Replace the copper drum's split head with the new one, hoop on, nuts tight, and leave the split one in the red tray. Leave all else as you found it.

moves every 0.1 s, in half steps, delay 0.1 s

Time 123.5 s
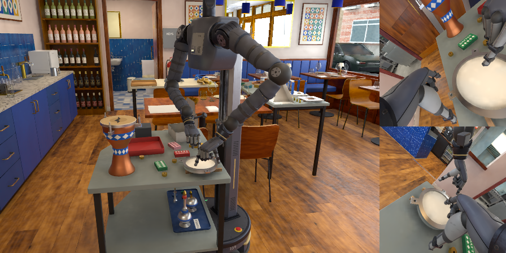C517 R508644615504599484529483406071t515488623i515606624m506542577r490540566l479539559e470577716 L522645570499600499596501529072t515512623i515394624m506456574r490460566l478461560e595537557

hold
R489486497500502500500t501504501i500491502 L490492501501498499500t500496501i500504501
R475470493501506499500t501512502i500490502 L477482505503494497500i500505501
R454450488503510497500t500509501i500491501e466488498 L460468507504490496500t500495501i500504501
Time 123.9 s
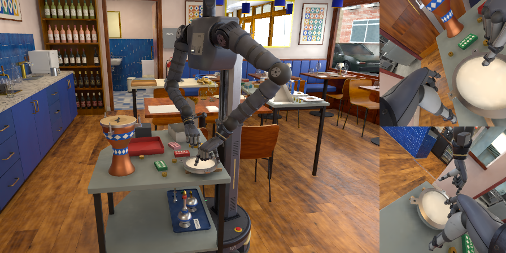C517 R506642614504599484528483405067t515490624i515601625m506544574r490540566l479539559e469576716 L520644570500600499595500531068t515510624i515397624m506456574r490460566l478461560e593536555

R438436483504512499500t500506500e456484497 L447458510506486495500t500495501i500506501
R427428480504514499500t500503501i500496501e455484495 L441454513507484493500t500498501i500502501
R425424477504516496500t500514501i500485501m500500498r500500498l500500498e457482491 L441452513509484495500
R422422477504516496500t500501500i499500500m500500501r500500501l500499500e455480489 L441450513509484495500
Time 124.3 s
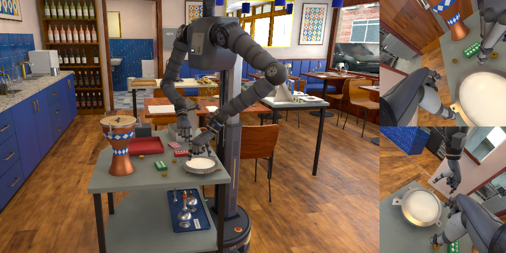C517 R493629610504599486518486403054t515499625i515593626m506544574r490540566l479539559e459573715 L509635573504600504591495540062t515506625i515401626m506456574r490460566l478461560e587537551

R422422477504516499500i500504499m500500501r500500501l500500501e457478485 L440448514509484495500
R423422478504518499500r500500501e458478484 L437448514509484495500
R422422479503518497500 L434448514509484495500
R420424481504518496500i500501500 L434448514509484495500
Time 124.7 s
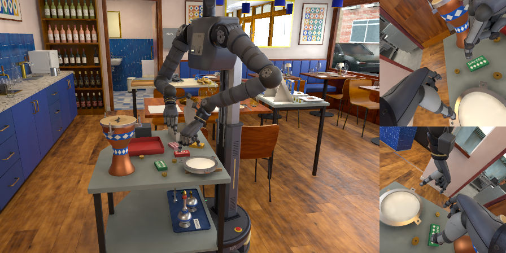C517 R476612606504599488505488401053t515500625i515594625m506544574r490540566l479539560e450568712 L496624576507599511586489551062t515506625i515401626m506456574r490460566l478461560e580541550

R420424481504518496500 L436446515510484496500
R417428483504518496500 L433444515510482496500
R414432486504518496500 L431442514510482496500
R407440487504518496500 L430442515512482495500e429534505
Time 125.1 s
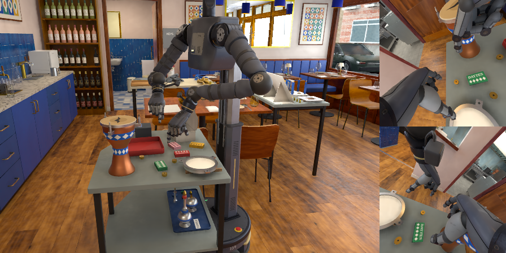C517 R459596602506599491492491401054t515500625i515594626m506544575r490540566l479539560e441562708 L482612579508598520578482560062t515506625i515401626m506456574r490460566l478461560e569549551

R403446488504518496500 L430442515512482495500
R397458491502520496500 L429444514511482498500
R393470495502520496500 L430444512511480498500
R391480496504518496500 L433446512511482498500
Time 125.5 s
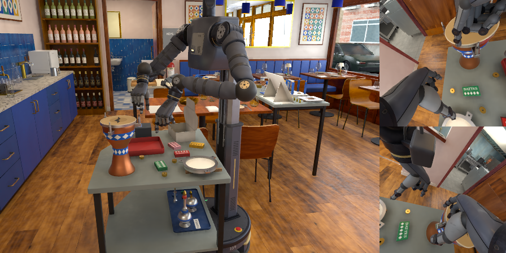C517 R437585600509599492477494403054t515500625i515594626m506544575r490540566l479539560e434555706 L467599583507595529569474568062t515506625i515401626m506456574r490460566l478461560e552556554

R390488498504518496500 L437448511510482499500
R387496498502518496500 L439450510510482499500
R388502499502518496500 L440452509510484499500
R395504501502516496500 L444454507510486499500
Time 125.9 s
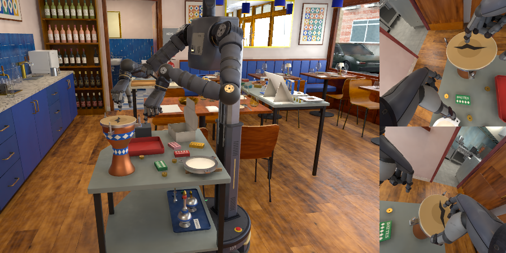C517 R413583600511599493465498407054t515500625i515594626m506544575r490540566l479539560e429549703 L453588586504593537559468574062t515506625i515401626m506456574r490460566l478461560e536559557

R405504500501516499500 L450458508510486499500
R428502501501512499500 L462468505507488499500
R453500502501508499500 L473478503503492500500
R476498500500504500500 L486486502501496501500
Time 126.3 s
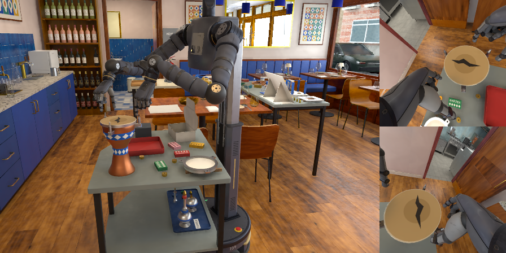C517 R395584600514599494455500410054t515500625i515594626m506544575r490540566l479539560e427545699 L443580587501590543551462577062t515506625i515401626m506456574r490460566l478461560e525558560

R489498499 L494494500
R497498500499502501500
hold
hold
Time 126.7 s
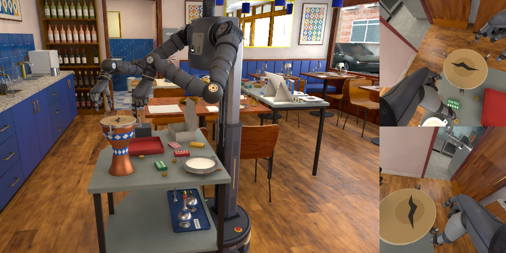C517 R393584600513599493454500411054t515500625i515594626m506544575r490540566l479539560e427545699 L442579587500590544550462578062t515506625i515401626m506456574r490460566l478461560e524558560

R499500501
hold
hold
L501498501
hold
L501500501
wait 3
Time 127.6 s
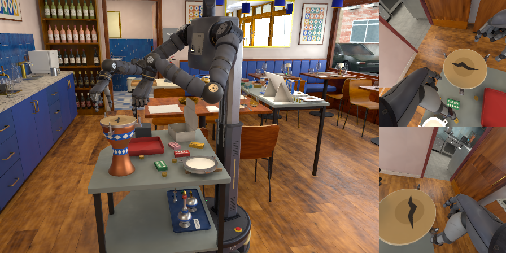C517 R392584600513599493454500411054t515500625i515594626m506544575r490540566l479539560e427545699 L442579587500590543551462578062t515506625i515401626m506456574r490460566l478461560e524558560

R501514499 L500514500
R501530499 L500530500
R503544500e506508500 L500542500
R503546500e507510499 L500546500
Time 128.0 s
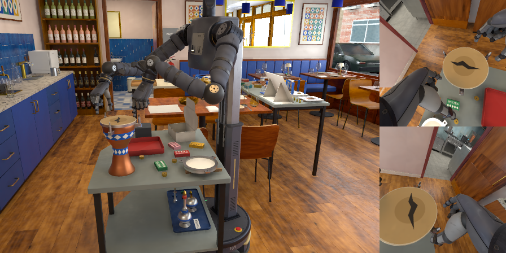C517 R393589600513599493454500411054t515500625i515594626m506544575r490540566l479539560e428546698 L442584587500590544551462578062t515506625i515401626m506456574r490460566l478461560e526559561

R503540500e509512498 L499540501
R504530499 L499532501
R501524499 L499526501e506502500
R504522499 L497522503
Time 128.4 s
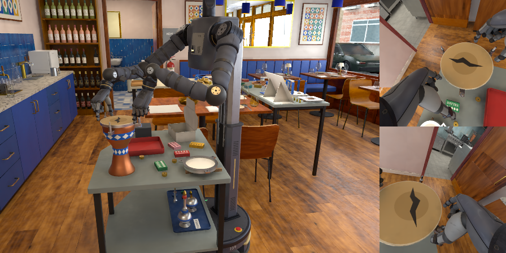C517 R393596600513599493454500411054t515500625i515594626m506544575r490540566l479539560e429548698 L441591588500590544550462578062t515506625i515401626m506456574r490460566l478461560e528561562

R507514496 L494514503
R509504495 L491506505
R510500496 L491500505
R510500496 L491498505
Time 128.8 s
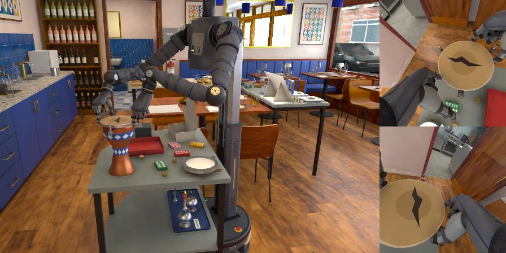C517 R394598599513599493454500411054t515500625i515594626m506544575r490540566l479539560e430549697 L440594588500590544550462578062t515506625i515401626m506456574r490460566l478461560e528561563

R510500496 L491498505
R510500496 L491498505
R509498495 L493498504i503499500
L494496503i504499500
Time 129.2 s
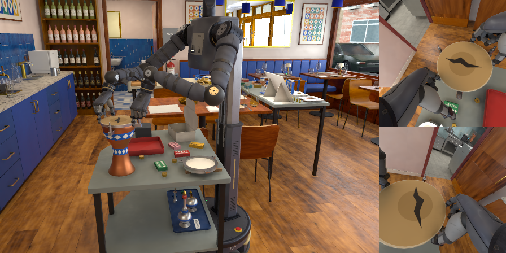C517 R395598599513599493453500412055t513499624i513596625m506544575r490540566l479539560e431550697 L439594589500590543550462578062t515506625i512402625m506456574r490460566l478461560e526561563

R507496496t503500500i503498500 Li505499500
R507494496t504500500 L496492504501502501500i506498500
R507486496 L496484504
R507476496t505500500i504497501 L496474504i506498500
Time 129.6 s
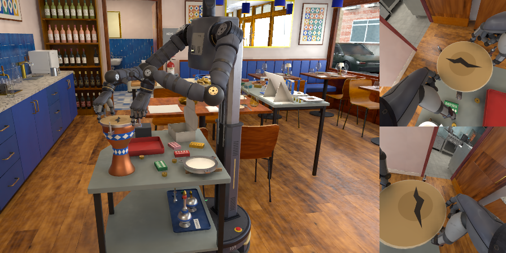C517 R395597599513599493453500412056t513499624i513596624m506544575r490540566l479539560e431549698 L439593589501590543549462578062t515506625i513401625m506456574r490460566l478461560e526561563

R507466496 L496464504i507499500
R507458496 L496454504
R509446495t505501500i504496501 L496442504
R509438495i504496502 L496436504i507499501
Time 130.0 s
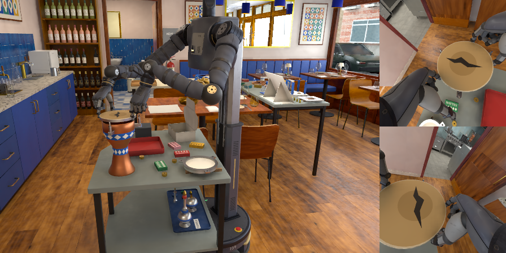C517 R395588599512599493453500412056t514498624i514595625m506544575r490540566l479539560e428547698 L439584589501590543549462579062t515506625i514401625m506456574r490460566l478461560e523559562

R509444495t505501501 L496442504
R510458496i504496502 L494456505
R510476496t506502501i505496501 L493474504
Rt504503501i503498501
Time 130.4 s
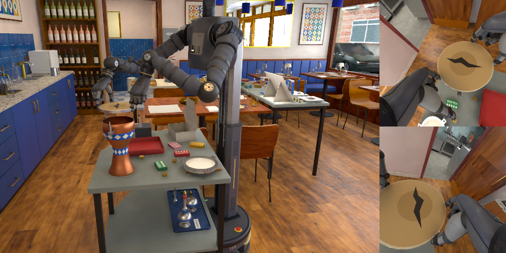C517 R395579599512599493453500412056t514498624i514595626m506544575r490540566l479539560e426544698 L439575589501590543549462579062t515506625i514401625m506456574r490460566l478461560e519557561

Rt501504500i501498500m500500498r500500498l500500499 Li507498500
Rm500500497l500500498 L496496504
R511500498r500500497l500500497 L495496507i507498500
R514500512m500500498 L499498520
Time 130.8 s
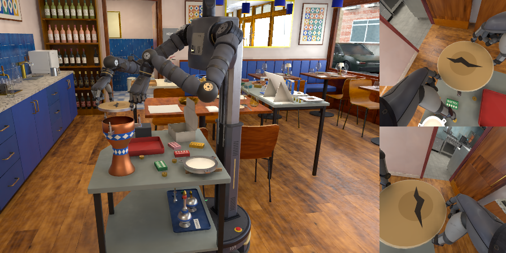C517 R395579599513599493453500412055t512500624i512597625m506544572r490540564l478539558e426544698 L439575589501590543549462579062t515506625i515401625m506456574r490460566l478461560e519557561

R517502533500500497500i502497501 L502498538503506503500
R524500562500502497500t503501501i503498501 L508498566501508501500
R528498588500504500500 L513496586500510503500e483512526
R531500602500504500500l501500501 L515496600501510504500e479504519
